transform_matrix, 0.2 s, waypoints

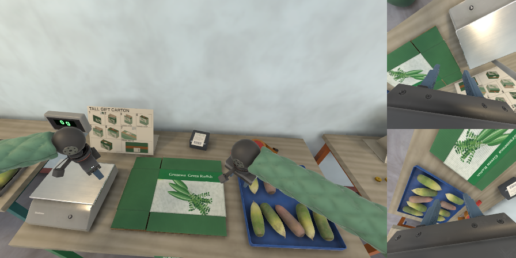R 774 -334 304, 19 -12 -97, 65 76 3, 55. L 774 240 304, 13 1 -99, 64 76 9, 55. Base. Camera 388 -159 915, 74 2 -68, 5 -100 2
right matrix: -0.736 0.651 0.188 0.774 0.640 0.759 -0.120 -0.334 -0.220 0.032 -0.975 0.304; gripper: 0.055
left matrix: -0.753 0.644 0.133 0.774 0.651 0.759 0.010 0.240 -0.095 0.094 -0.991 0.304; gripper: 0.055
base: 0.000 0.000 0.000

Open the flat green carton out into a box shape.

right matrix: -0.555 0.820 0.137 0.788 0.808 0.571 -0.143 -0.337 -0.196 0.032 -0.980 0.264
left matrix: -0.576 0.813 0.089 0.788 0.818 0.575 0.038 0.238 -0.020 0.095 -0.995 0.266
